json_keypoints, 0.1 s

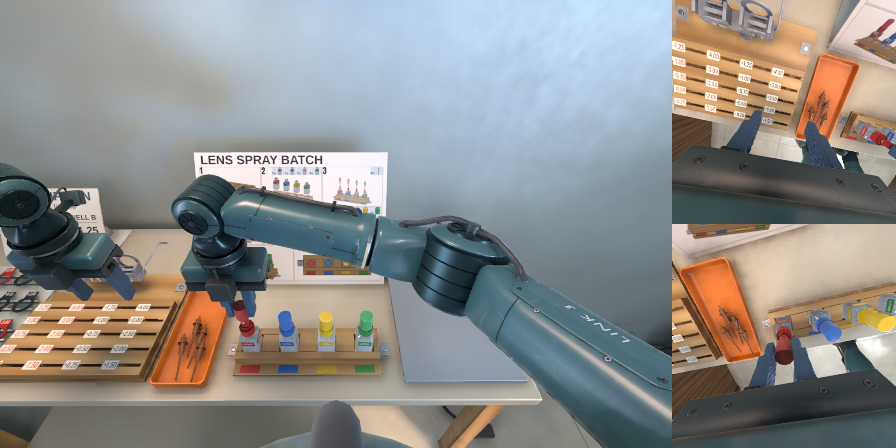R 402 158 937, -2 0 -100, 1 -100 0, 22. L 415 378 963, 10 1 -99, 2 -100 -1, 60. Base. Head 0 40. Camera 114 0 1362, 76 0 -64, 0 -100 0
{"right": {"points": [403.6, 157.3, 1056.9, 401.5, 178.5, 937.0, 402.0, 136.6, 936.9]}, "left": {"points": [402.7, 376.7, 1082.3, 416.0, 337.4, 962.8, 414.6, 417.7, 963.2]}, "base": [0.0, 0.0, 0.000], "head": [0.001, 0.700]}

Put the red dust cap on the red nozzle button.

{"right": {"points": [403.5, 157.2, 1053.4, 401.5, 174.1, 933.5, 401.9, 141.1, 933.4]}, "left": {"points": [402.6, 376.5, 1082.4, 415.9, 337.2, 962.9, 414.4, 417.5, 963.3]}, "base": [-0.2, -0.2, 0.000], "head": [-0.001, 0.700]}
